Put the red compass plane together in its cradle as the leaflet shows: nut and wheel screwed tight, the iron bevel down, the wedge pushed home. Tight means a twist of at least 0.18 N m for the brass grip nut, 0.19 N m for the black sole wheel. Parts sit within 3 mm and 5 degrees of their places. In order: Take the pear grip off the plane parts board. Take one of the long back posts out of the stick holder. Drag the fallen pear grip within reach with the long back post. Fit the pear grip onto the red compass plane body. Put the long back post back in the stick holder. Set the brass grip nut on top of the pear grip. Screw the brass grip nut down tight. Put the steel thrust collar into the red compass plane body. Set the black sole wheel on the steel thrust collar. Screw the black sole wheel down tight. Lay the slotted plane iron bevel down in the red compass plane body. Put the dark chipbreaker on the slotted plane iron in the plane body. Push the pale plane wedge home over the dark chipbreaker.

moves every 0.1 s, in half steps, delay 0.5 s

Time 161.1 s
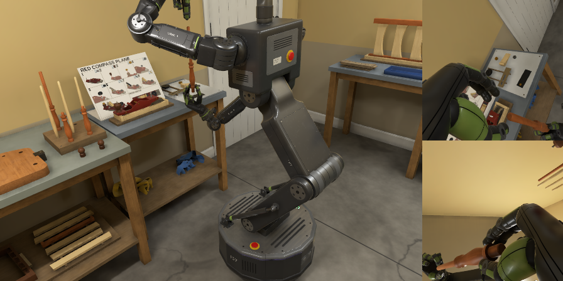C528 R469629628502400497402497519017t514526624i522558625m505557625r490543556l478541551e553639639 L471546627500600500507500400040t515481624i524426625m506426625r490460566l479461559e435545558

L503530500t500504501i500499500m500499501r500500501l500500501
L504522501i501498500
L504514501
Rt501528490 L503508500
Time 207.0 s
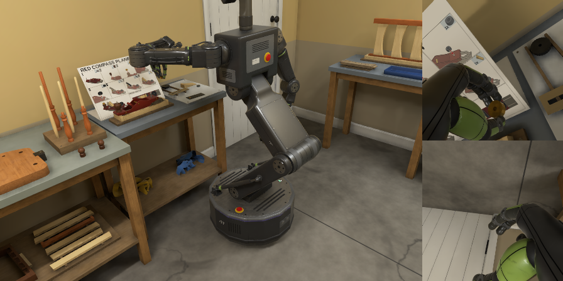C528 R577753732489496599479598502070t515505624i524589625m506590626r490540566l478539560e606660694 L419633696500600501574501433019t515470624i524436625m506436625r490458556l478458551e415583605

L419494400498486499500
L419494400497486500500
L424496407499488502500
L437500420500490500500
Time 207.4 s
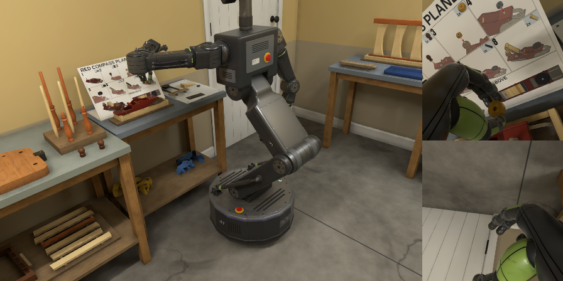C528 R577753732489496599479598502070t515505624i524589625m506590626r490540566l478539560e606660694 L401632673500600500580500441019t515470624i524436625m506436625r490458556l478458551e420584582

L449506437500494500500
L464514457499496502500
L475518473
L484514484
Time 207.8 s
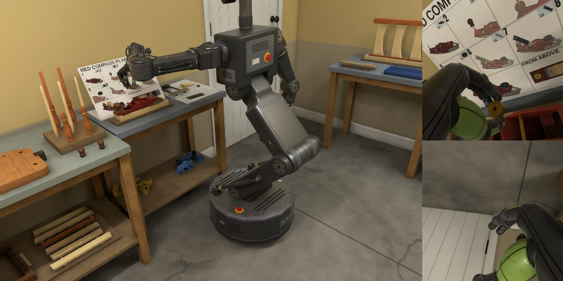C528 R577753732489496599479598502070t515505624i524589625m506590626r490540566l478539560e606660694 L383631651500600500586500449019t515470624i524436625m506436625r490458556l478458551e427586565

L491508491
hold
L502500501500500500500
hold
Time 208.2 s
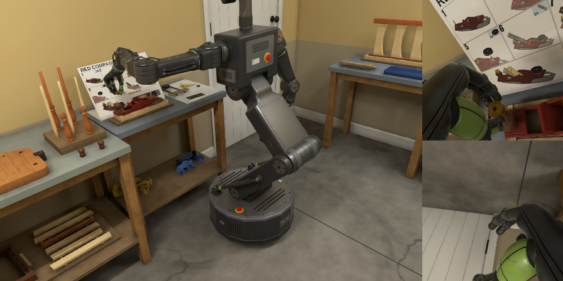C528 R577753732489496599479598502070t515505624i524589625m506590626r490540566l478539560e606660694 L371633635500600500589500454019t515470624i524436625m506436625r490458556l478458551e432587559

L500498503
hold
hold
hold
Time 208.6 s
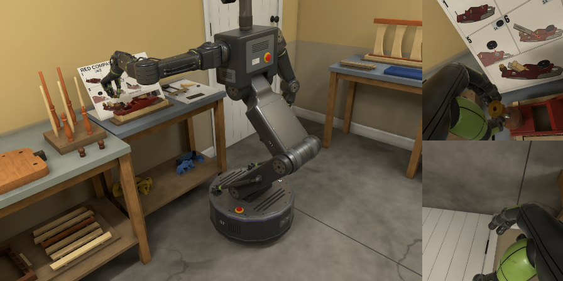C528 R577753732489496599479598502070t515505624i524589625m506590626r490540566l478539560e606660694 L369635633499600500589501454019t515470624i524436625m506436625r490458556l478458551e433587558

hold
hold
hold
L502498504
L503500507
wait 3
L501502498
L502508497
L502510497
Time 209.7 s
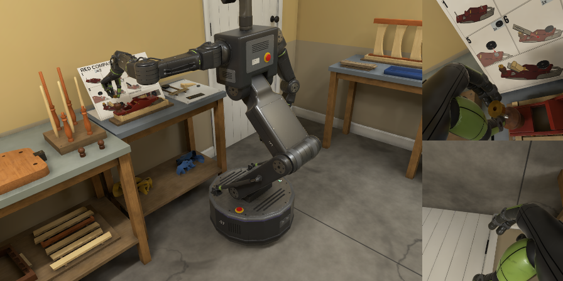C528 R577753732489496599479598502070t515505624i524589625m506590626r490540566l478539560e606660694 L370635634499600500589501454019t515470624i524436625m506436625r490458556l478458551e432587558

L503510500
L503508500
L503504500
hold
hold
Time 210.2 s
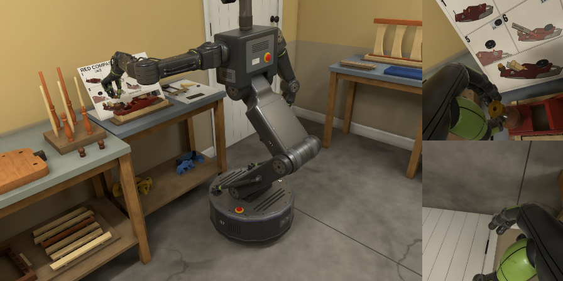C528 R577753732489496599479598502070t515505624i524589625m506590626r490540566l478539560e606660694 L370636633499600500589501454019t515470624i524436625m506436625r490458556l478458551e433587558

hold
L500500503500500497500
L500502500
hold
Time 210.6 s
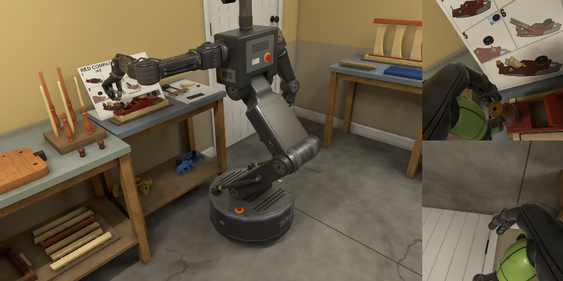C528 R577753732489496599479598502070t515505624i524589625m506590626r490540566l478539560e606660694 L370638633499600500589501454019t515470624i524436625m506436625r490458556l478458551e433587557

L498502499
L497504500
L499504502
L499504502
L500506503
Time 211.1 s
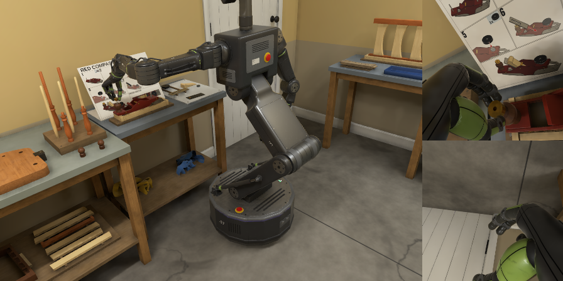C528 R577753732489496599479598502070t515505624i524589625m506590626r490540566l478539560e606660694 L370638633501600500589499454019t515470624i524436625m506436625r490458556l478458551e433587557

L500508503
L502508504
L500504503
L500498503
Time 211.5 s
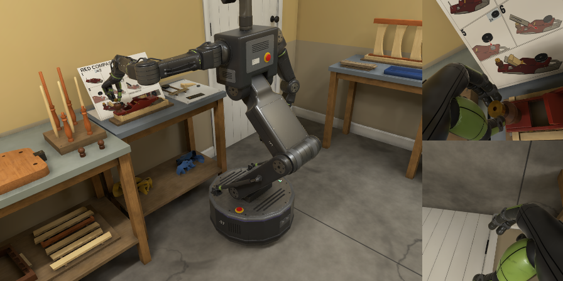C528 R577753732489496599479598502070t515505624i524589625m506590626r490540566l478539560e606660694 L370639632501600500589499454019t515470624i524436625m506436625r490458556l478458551e433587557

hold
hold
hold
hold
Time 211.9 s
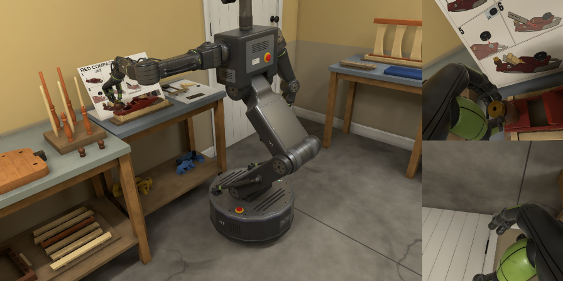C528 R577753732489496599479598502070t515505624i524589625m506590626r490540566l478539560e606660694 L370641632500600500589500454019t515470624i524436625m506436625r490458556l478458551e433588557

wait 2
L502498501
L502496501500506500500
L503498502500538500500
L503500502500574500500
L503500502501590498500
L500502503501594498500
L502500504501596498500
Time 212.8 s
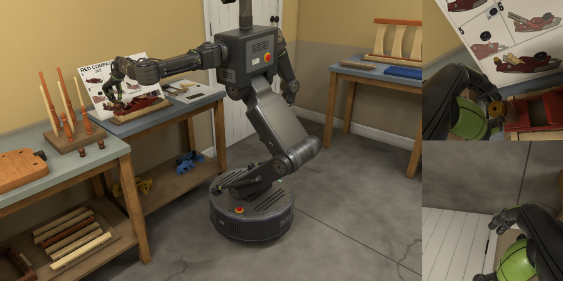C528 R577753732489496599479598502070t515505624i524589625m506590626r490540566l478539560e606660694 L370641632500600500588500453019t515470624i524436625m506436625r490458556l478458551e433588557

L502500504501598498500
L502500504503582500500
L502498504502544501500
L502498504500514500500t501487496i500505499m499505499r500499499
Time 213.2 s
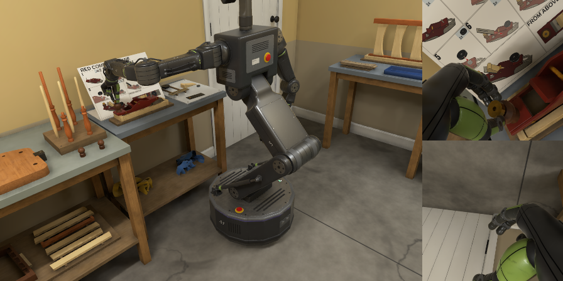C528 R577753732489496599479598502070t515505624i524589625m506590626r490540566l478539560e606660694 L370641632500600499553499415019t515470624i524436625m506436625r490458556l478458551e433588557

hold
hold
L502496501t500492498i500502499m500503499
L503496502497492500500t500499500i499500500m501500500
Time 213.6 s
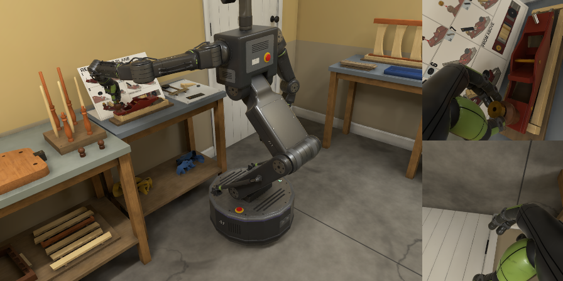C528 R577753732489496599480598502070t515505624i524589625m506590626r490540566l478539560e606660694 L369641632500600500493500400019t515470624i523436625m506437625r490458556l478458551e427588567

L503498502497458500500t500502500i499498500m501498500
L503498502499424502500t501504500i500496500m500496500
L503498502499414502500t501505500i500493500m500493500r500501502l500501501
L502498501499418502500t501505500m500494500r500503503
L500498503499424502500t500503500r500502506l501502505
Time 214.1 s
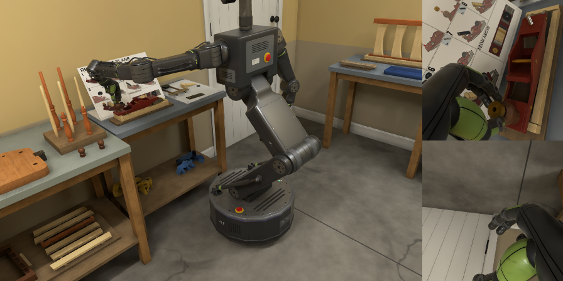C528 R577753732489496599479598502070t515505624i524589625m506590626r490540566l478539560e606660694 L370641632500600500491500400018t515470624i524437625m505437625r490457556l478458551e426589568

L499498504500424503500m500499500r500501504l501501503
L499498504500424503500r500500503l501501503
L499498504499420502500r500500502l501501504
L499498504499414502500r500500502
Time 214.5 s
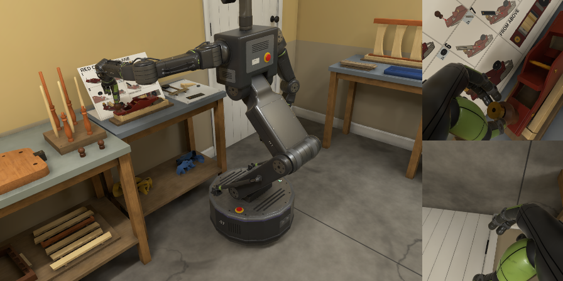C528 R577753732489496599479598502070t515505624i524589625m506590626r490540566l478539560e606660694 L370641632501600499535499406027t515475624i524433625m506433625r490457556l478458551e431588560

L499498504499408502500r500500502l500500504
L498498503499402502500r500500502l500500502
L498498503499402502500r500500502e456502569
L499498504499402502500r500500502
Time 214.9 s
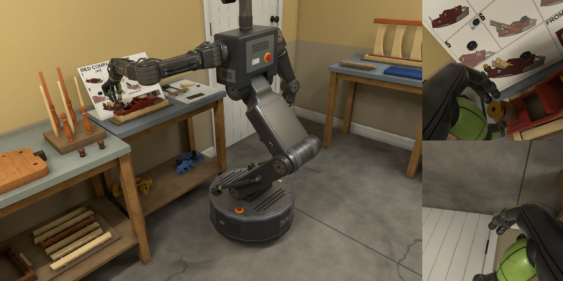C528 R577753732489496599479598502070t515505624i524589625m506590626r490540566l478539560e606660694 L370641632500600500580500440033t515477624i524429625m506429626r490460561l478460555e434587557

L499496504497402500500
L500500503497400500500e463502586
L500500503497400500500
L500496503498402499500
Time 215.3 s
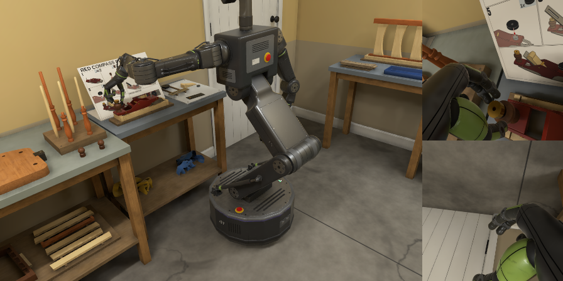C528 R577753732489496599479598502070t515505624i524589625m506590626r490540566l478539560e606660694 L370641633500600500600500504033t515478624i524429625m506429626r490460564l478461559e428589564

Re499500502 L502500501500402497500e484486582
L502500501498404499500
L500492500497428500500
L500492500499468502500
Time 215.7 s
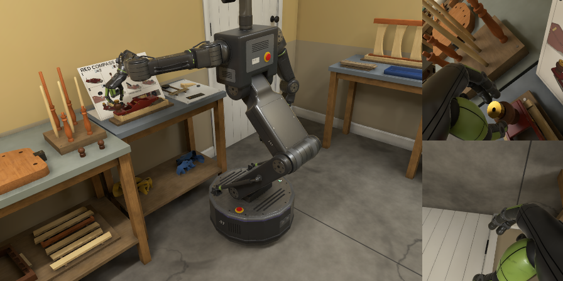C528 R577753732489496599480598501070t515505624i524589625m506590626r490540566l478539560e606660694 L369641633499600500565500576033t515478624i524429625m506429626r490460566l479461560e418589586

hold
L503498500500500500500
hold
hold
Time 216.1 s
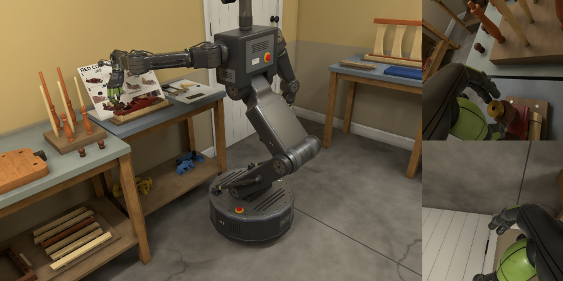C528 R577753732489496599480598501070t515505624i524589625m506590626r490540566l478539560e606660694 L369641633500600500506500600033t515478624i524429625m506429626r490460566l479461560e416587599

hold
hold
L503500500
hold
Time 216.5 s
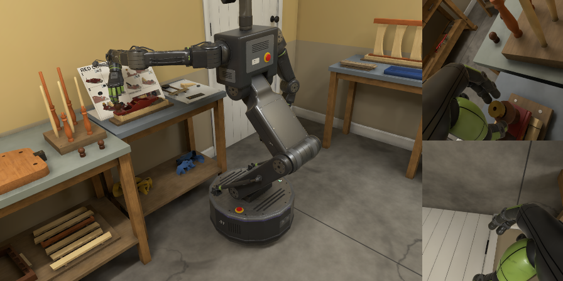C528 R577753732489496599480598502070t515505624i524589625m506590626r490540566l478539560e606660694 L369641633500600500491500600033t515478624i524429625m506429626r490460566l479461560e415584602

hold
Lt500499500i500501500m500502500
L503500500t500495500i500505500m500505500e501492498
L504502501500502500500m500505500e500488500
Lt500495500i500505500m501505500
L503500502500502500500t500496500i500505500m501505500
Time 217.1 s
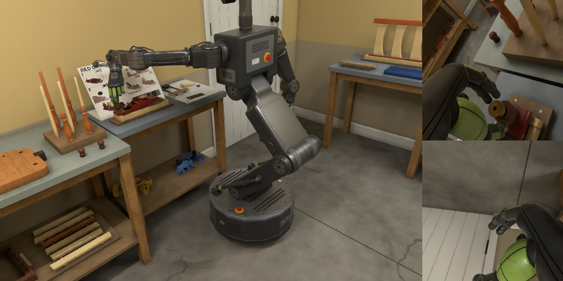C528 R577753732489496599479598502070t515505624i524589625m506590626r490540566l478539560e606660694 L370641633500600500492500600033t515478624i524429625m506429626r490460566l479461560e415585602

Lt500496500i500501500m500506500
L502498501500502500500t500496500m500500499
Lt500499499i499503499m500502499
L500498503500508500500t500494498i499506499m500504498r500500499l500499499
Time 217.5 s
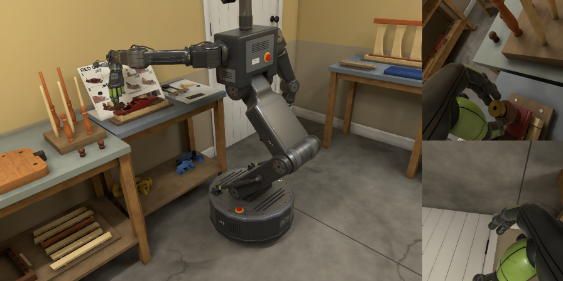C528 R577753732489496599480598502070t515505624i524589625m506590626r490540566l478539560e605659694 L370642633500600500493500600024t515473624i524433626m506434626r490460566l479461560e416583602

L502498501500542500500t501491497i499508498m500507498r500500497l501500497
L502496501500578500500
L502496501501594498500t501489498i499508498m500507498r500500497l501499497
L502496501501596498500t501488497i499508498m499507497r500500497l501499497
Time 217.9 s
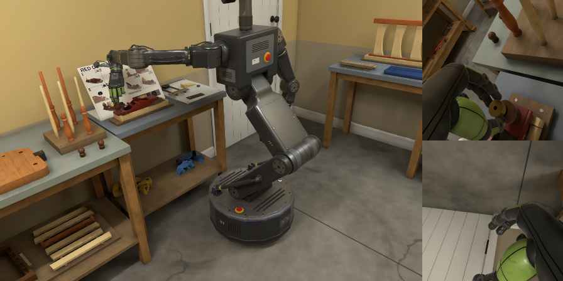C528 R577753732489496599479598502070t515505624i524589625m506590626r490540566l478539560e605659694 L370642633500600500494500600021t515471625i524434626m506435626r490460566l479461560e416583601

L500496503501596498500t500487496e524498419
L500496503500596500500r500500497l500500498
L502496504500596500500r500499497l500500498
L503496502501596498500l500500498
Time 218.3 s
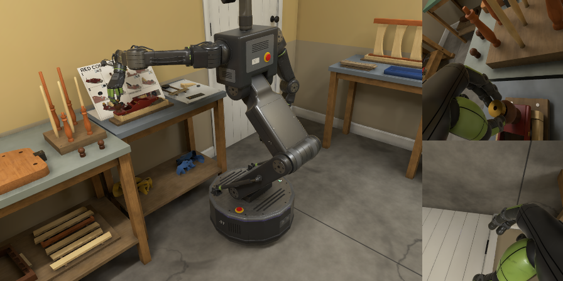C528 R577753732489496599479598502070t515505624i524589625m506590626r490540566l478539560e605659694 L370642633500600499533501594019t516470624i524435626m507437625r490460563l479461557e416582595

L503496502501596498500
L503496502501596498500i499509497r500499498l500499498
L503496502501594498500
L503496502501590498500
